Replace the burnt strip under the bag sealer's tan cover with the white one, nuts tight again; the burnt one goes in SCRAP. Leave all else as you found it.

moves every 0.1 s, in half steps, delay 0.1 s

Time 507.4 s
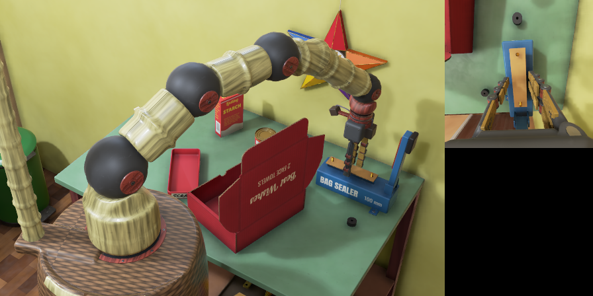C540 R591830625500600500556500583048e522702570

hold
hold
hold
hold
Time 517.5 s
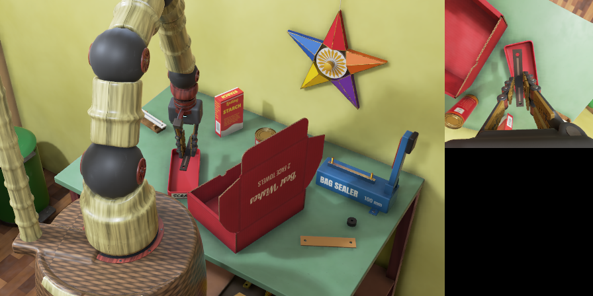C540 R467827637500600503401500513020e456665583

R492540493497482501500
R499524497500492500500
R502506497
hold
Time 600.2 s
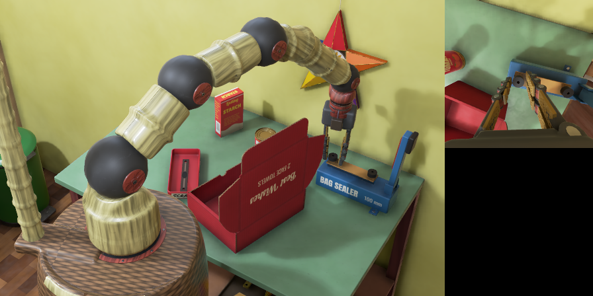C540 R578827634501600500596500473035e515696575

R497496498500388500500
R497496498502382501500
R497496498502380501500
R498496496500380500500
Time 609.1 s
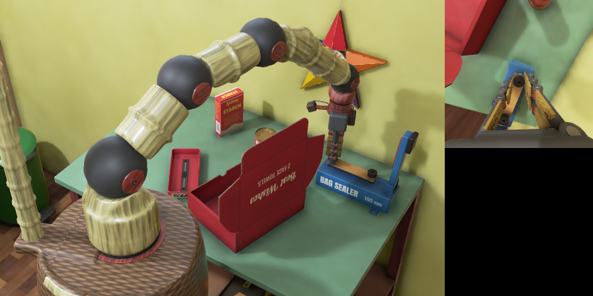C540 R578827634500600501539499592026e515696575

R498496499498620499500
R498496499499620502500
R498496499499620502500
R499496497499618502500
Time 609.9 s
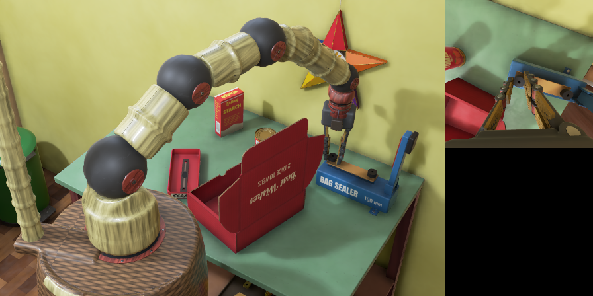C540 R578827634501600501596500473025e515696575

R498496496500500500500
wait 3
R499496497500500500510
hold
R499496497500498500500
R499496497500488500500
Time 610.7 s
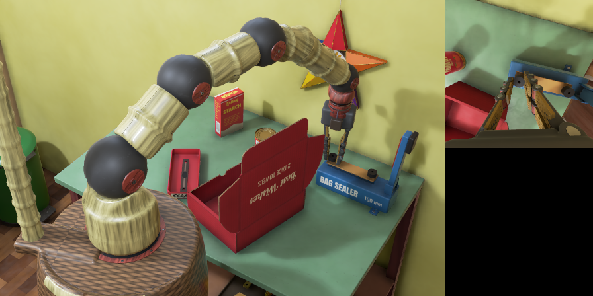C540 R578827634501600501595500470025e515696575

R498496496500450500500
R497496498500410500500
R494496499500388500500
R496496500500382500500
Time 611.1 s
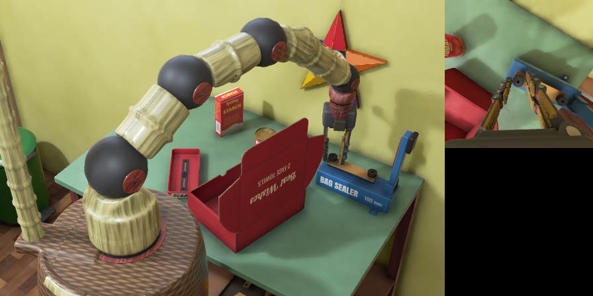C540 R578828634501600500600499502036e515696575

R497496498502380501500
R498496499502380501500
R498496496500380500500
R498496496501380498500
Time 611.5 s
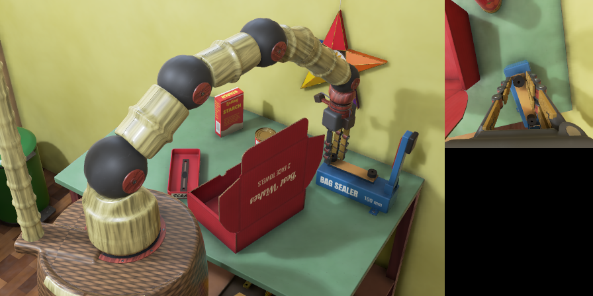C540 R578828634500600500567500575036e515696575

R497496498500380500500
R497494498502380501500
R497494498502382501500
R498496496501392498483
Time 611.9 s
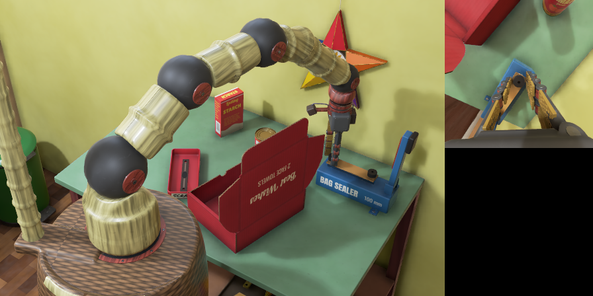C540 R578828634500600500489500599036e515696575

R498496499501430498500
R498496499
hold
R497496498500510500500
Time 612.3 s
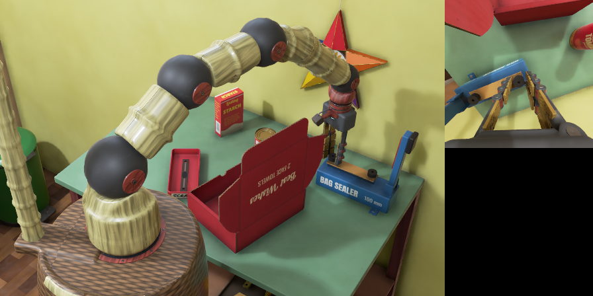C540 R578828634500600501442500581032e515696575

R497496498500546500500
R497496498500588500500
R497496498498612499491
R497496498498618499500
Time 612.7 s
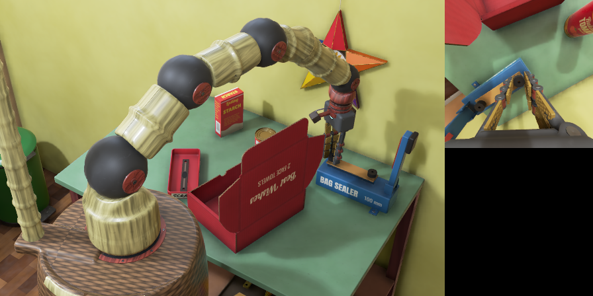C540 R578828634500600501478499598026e515696575

R497496498500620500500
R497496498499620502500
R498496499499620502500
R498496499499620502500
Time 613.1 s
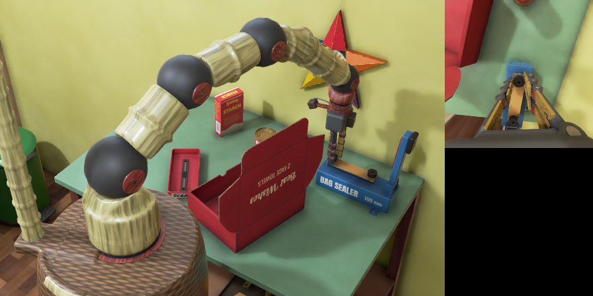C540 R578828634500600501557499582025e515696575

R498496499497620501500
R498496499497620501500
R498496499499618502500
R498496499499610502510
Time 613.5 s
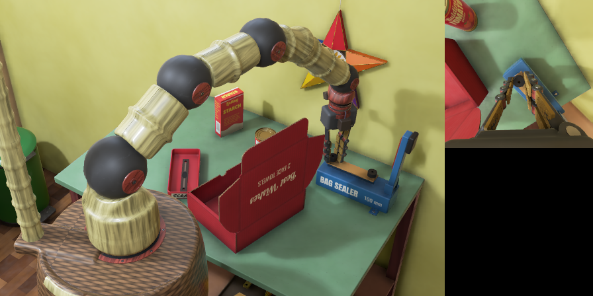C540 R578828634501600500597499523025e515696575

R498496499499572502500
R498496499500532500500
R498496499500504500500
R498496499500488500500
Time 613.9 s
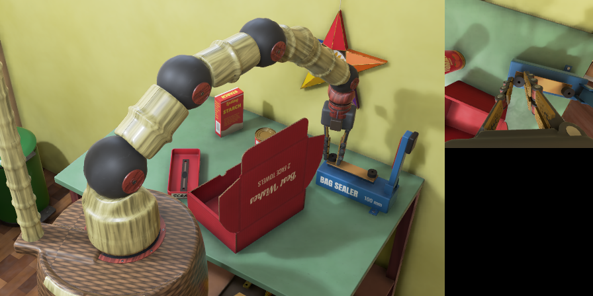C540 R578828634501600500596499470025e515696575

R499494497502450501500
R496494495502412501500
R495494497500388500500
R497496498500382500500
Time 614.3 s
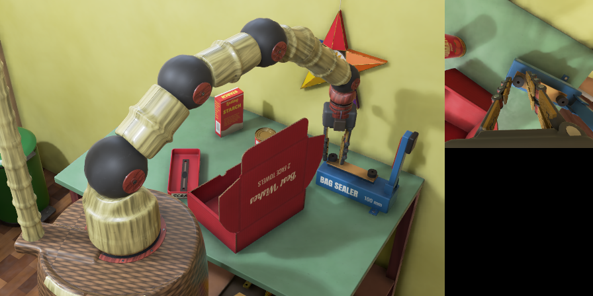C540 R578828634500600501599500511035e515696575

R497496498500380500500
R497496498500380500500
R497496498500380500500
R497496498502380501500
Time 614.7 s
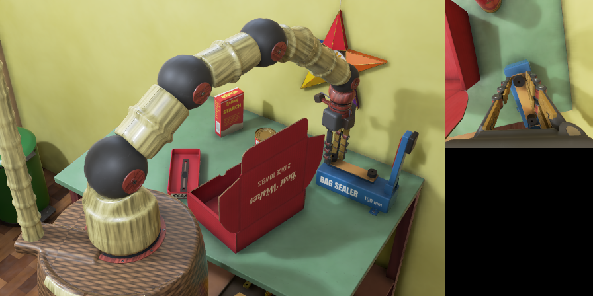C540 R578828634500600500567500575035e515696575

R497496498502380501500
R498496496503380499500
R499496497501382498500
R498496499500390500483
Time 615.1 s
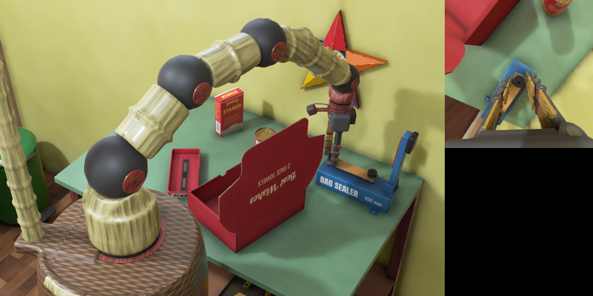C540 R578828634500600500489500599035e515696575

R498494499500430500500
R497496498
hold
R497496498500508500500
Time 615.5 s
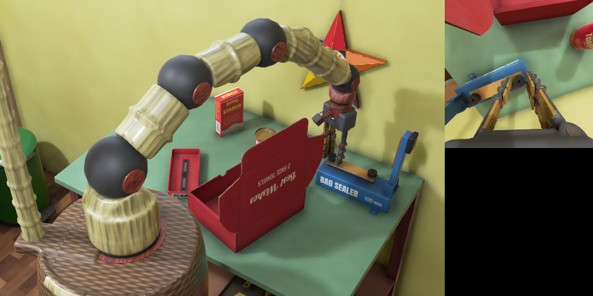C540 R578828634500600500442500581035e515696575

R498494499500546500500
R498494499500588500500
R498494499500612500500
R498494499498618499491
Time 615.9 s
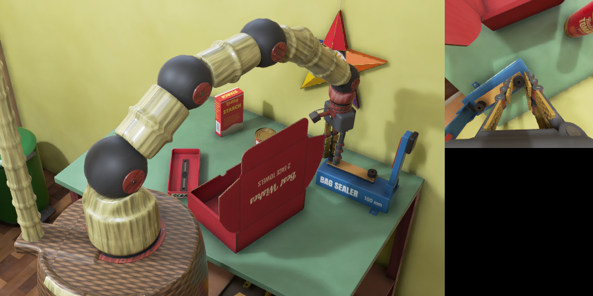C540 R578828634500600500468500595026e515697575

R498494499498620499500
R498494499498620499500
R499494497498620499500
R499494497498620499500
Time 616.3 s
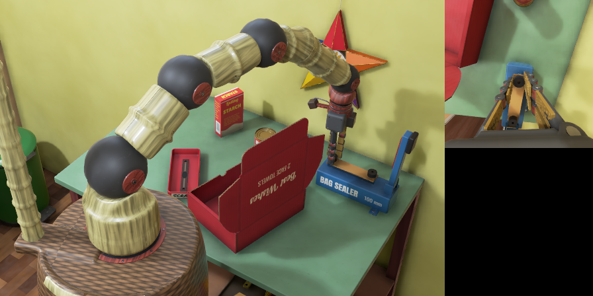C540 R578828634500600501557500582025e515697575

R499494497498620499500
R498494496498620499500
R498494496497618501500
R498494496497610501500
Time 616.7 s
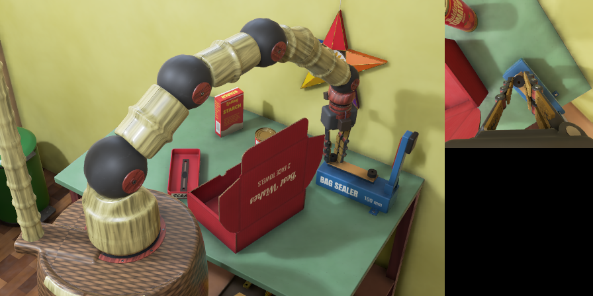C540 R578828634500600501597499523025e515696575

R498494496497572501500
hold
hold
hold
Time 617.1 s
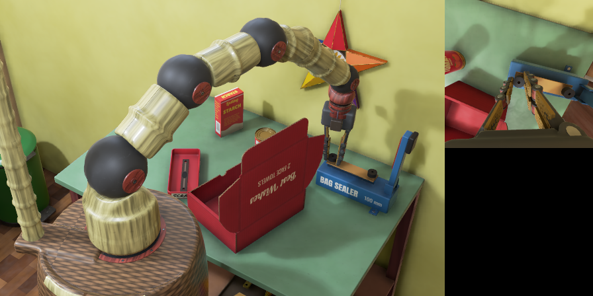C540 R578828634501600501596500471025e515696575

R498494496500500500510
hold
R498494496500498500500
R498494496500488500500
R498494496500450500500
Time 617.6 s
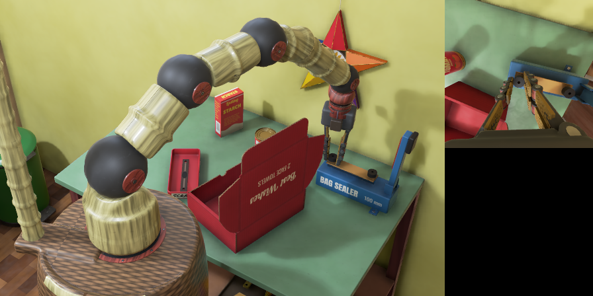C540 R578828634501600501596500471025e515696575

R497494498500410500500
R496496500500388500500
R496498500500382500500
R498496499500380500500
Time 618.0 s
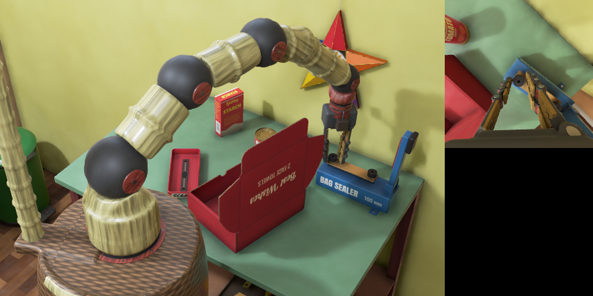C540 R578828634500600501598500521035e515696575

R497496498500380500500
R497496498501380498500
R495496497502380501500
R498496496502380501500
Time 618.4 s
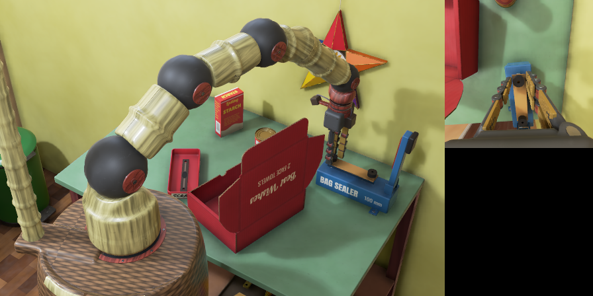C540 R578828634501600500550500587035e515696575

R499496497500380500500
R499498497501382498500
R497496498501390498483
R497494498500430500500
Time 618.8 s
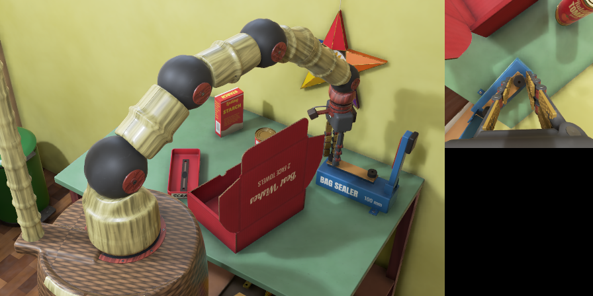C540 R578828634500600500460500592035e515696575

hold
hold
R497496498500502500500
hold
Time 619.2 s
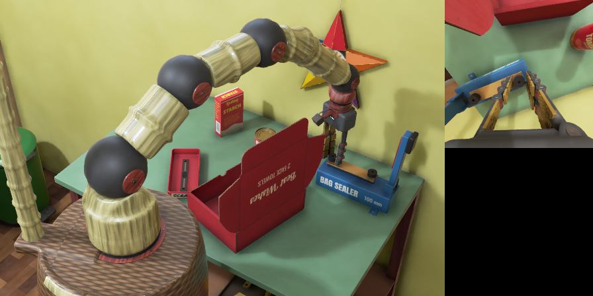C540 R578828634500600500442500581033e515697575

R497496498
hold
R497496498500500500491
hold
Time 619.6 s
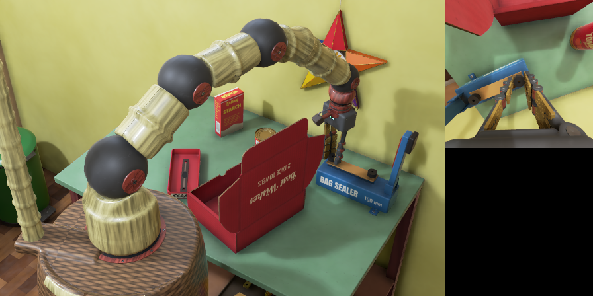C540 R578828634500600500442500582026e515697575

hold
hold
R497496498500540500500
R497496498500580500500
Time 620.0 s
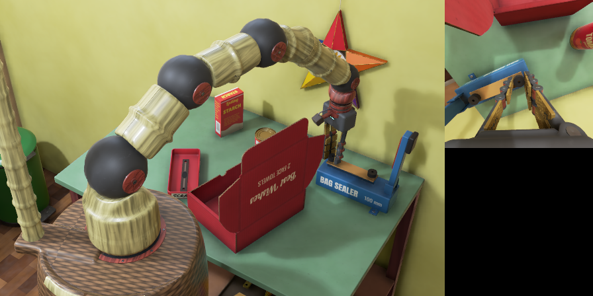C540 R578828634500600500443500582026e515697575

R497496498500600500500
R497496498500600500500
R497496498500602500500
R497496498500602500500
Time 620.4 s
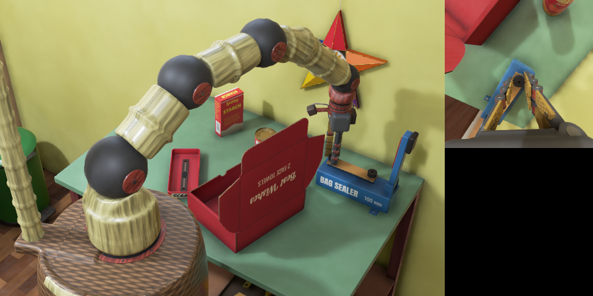C540 R578828634500600500508500600026e515697575

R497496498500602500500
R497496498498602499500
R498496499498602499500
R498496499500602500500
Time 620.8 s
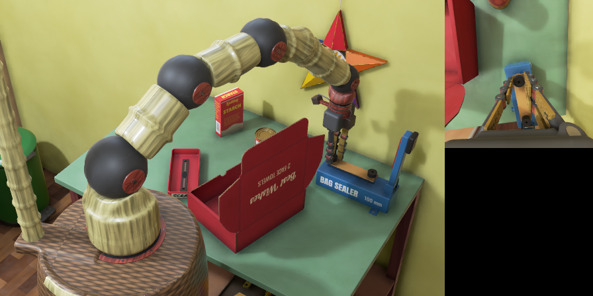C540 R578828634501600501571499570026e515696575

R498496499499602502500
R498496499499594502500
R498496499499562502500
hold
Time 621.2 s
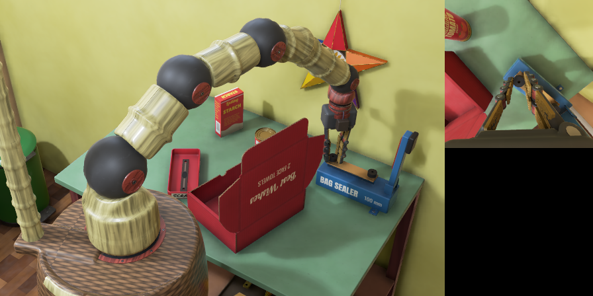C540 R578828634501600501599499511026e515696575

hold
R498496499500500500500
hold
hold
hold
R497496498500500500500
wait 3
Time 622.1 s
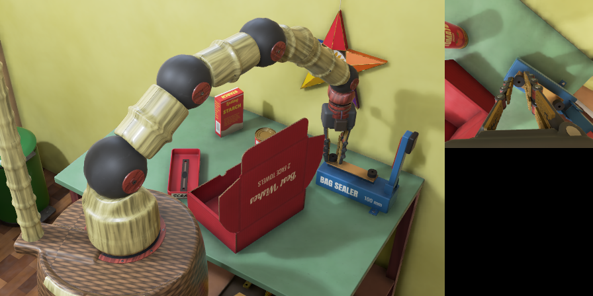C540 R578828634501600501600499505026e515696575

R498496499500500500510
R498496499499500502500
R498496499499498502500
R498496499500492500500
R498496496500470500500
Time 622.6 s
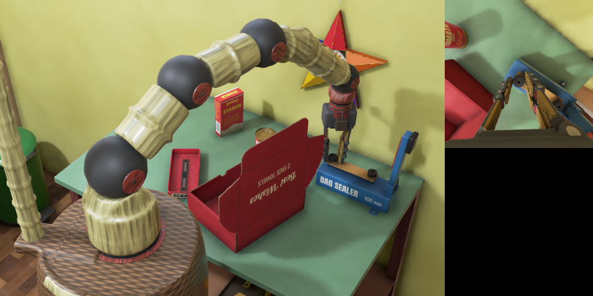C540 R578828634500600500600500506035e515697575

R495496497500446500500
R497494498500416500500
R497496498502394501500
R498496499502382501500
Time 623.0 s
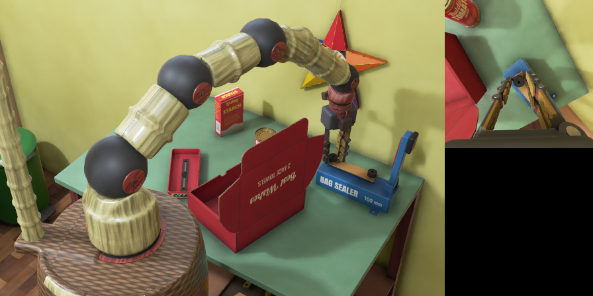C540 R578828634500600500588500548036e515697575

R498496496502380501500
R498496496501380498500
R498496496501380498500
R497496498501380498500
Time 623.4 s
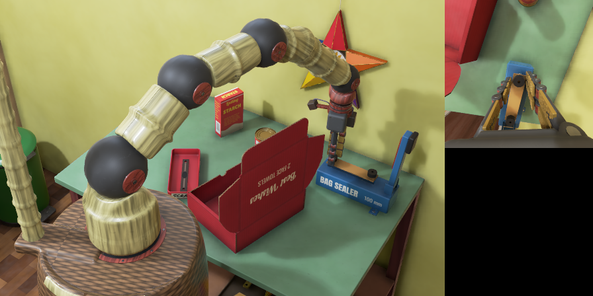C540 R578828634500600500524500597036e515696575

R497494501500384500500
R497496498500402500500
R498496499500426500483
R498496496500458500500
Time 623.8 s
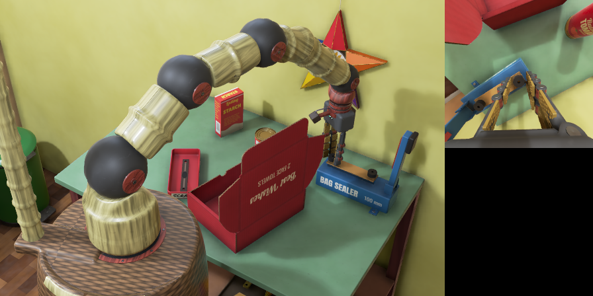C540 R578828634500600500452500588036e515697575

hold
R497496498500500500500
hold
hold
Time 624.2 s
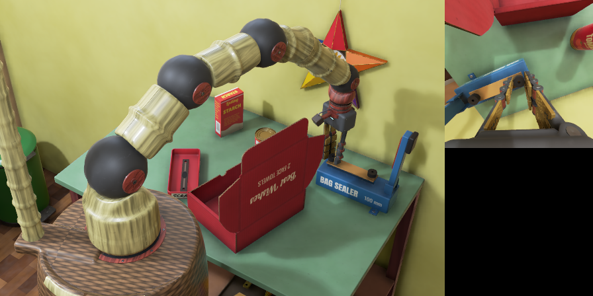C540 R578828634500600500442500581026e515697575

hold
R497496498500502500491
hold
hold
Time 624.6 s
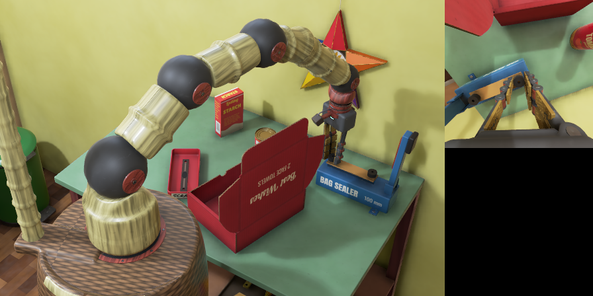C540 R578828634500600500442500582026e515697575

hold
hold
hold
hold
R497496498500544500500
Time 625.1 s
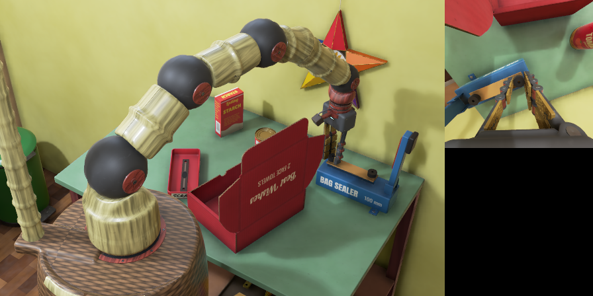C540 R578828634500600500443500582025e515697575

R497496498500590500500
R497496498500614500500
R497496498500616500500
R498496499500616500500
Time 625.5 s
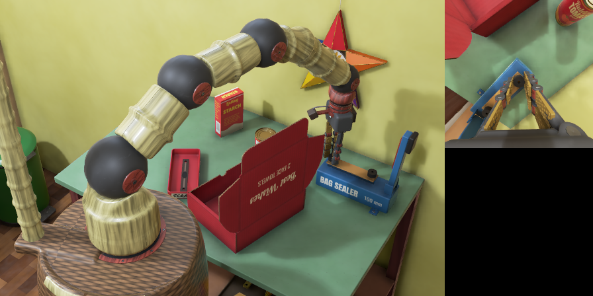C540 R578828634500600500488500599025e515697575

R498496499498616499500
R498496499498616499500
R498496499498616499500
R498496499497616501500
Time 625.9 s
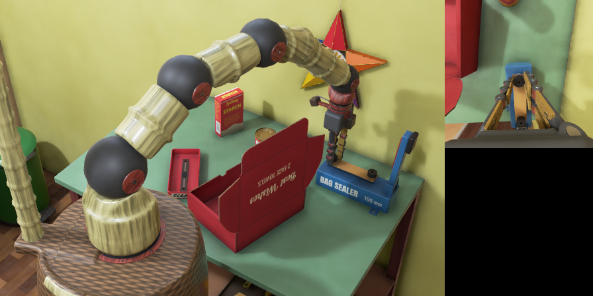C540 R578828634501600501564499577025e515696575

R498496499499616502500
R498496499499616502500
R497496498500500500500
hold
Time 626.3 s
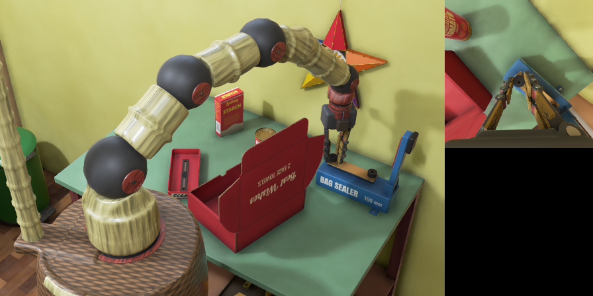C540 R578828634501600501600499508025e515696575

hold
hold
hold
R497496498500506500500
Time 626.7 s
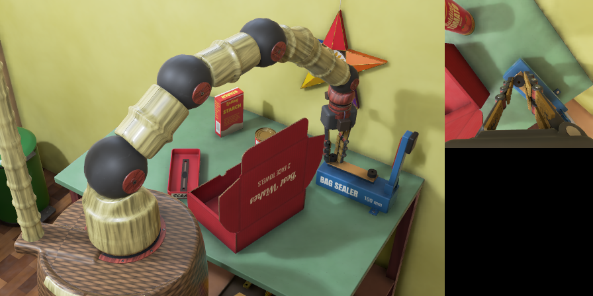C540 R578828634501600501596499527025e515696575

R497496498500546500500
R497496498500582500500
R497496498500570500500
R497496498500532500500
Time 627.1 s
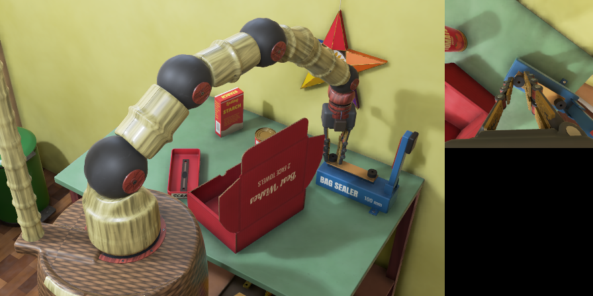C540 R578828634501600501600499493025e515696575

hold
R497496498500504500500
hold
hold
R497496498500504500510
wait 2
R497496498500502500500
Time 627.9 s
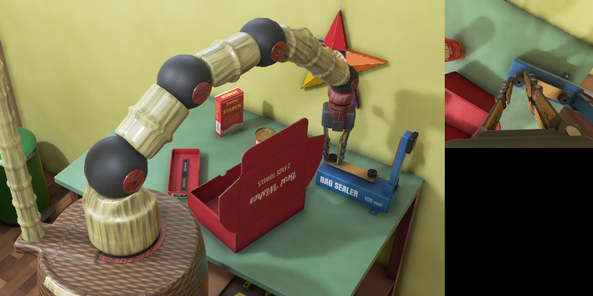C540 R578828634501600501599499487025e515696575

hold
hold
hold
hold
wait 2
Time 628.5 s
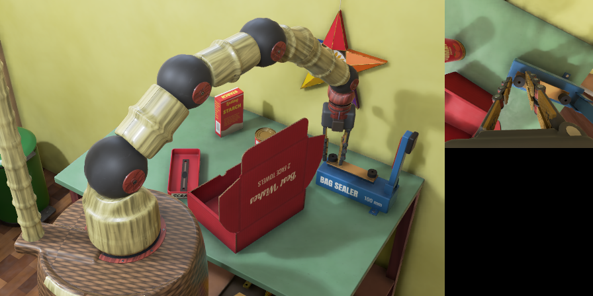C540 R577828634501600501599499486035e515696575

hold
R499476497500500500530
R497452498
R495424497507500492500
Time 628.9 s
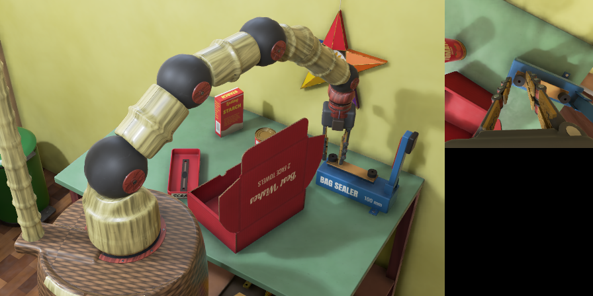C540 R578826634501600501599499486035e515696575

R485410494516500484500
R474396490524500474500
R462396485528500472500
R456412484524500474500
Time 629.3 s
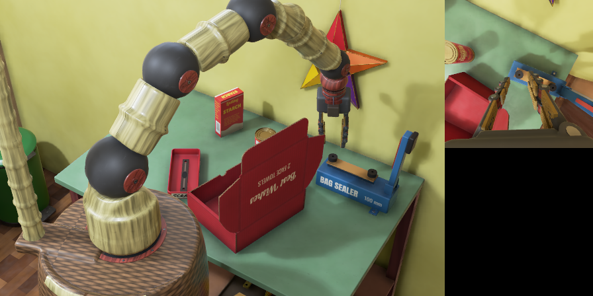C540 R575808633514598513598488485048e508676569

R458432485521500480500
R469456489514500487500
R482476495508500493500
R492490498
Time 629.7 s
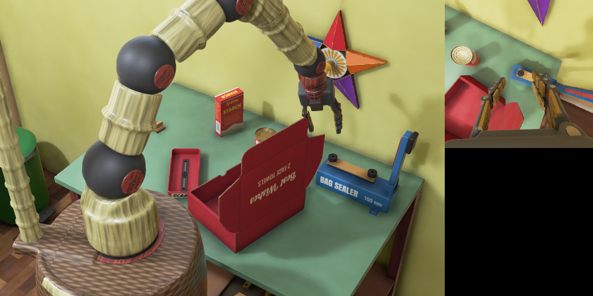C540 R567796630526593526596478483065e496659560

R497494498
hold
hold
hold
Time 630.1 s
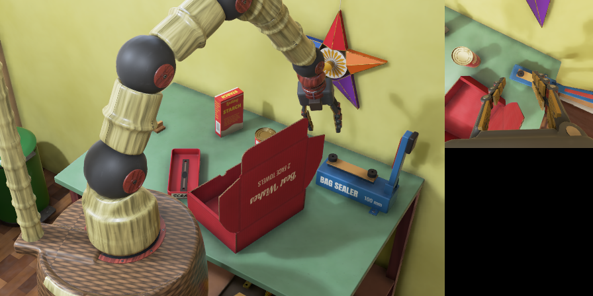C540 R567795631526593527596477483065e495658559

hold
hold
hold
hold
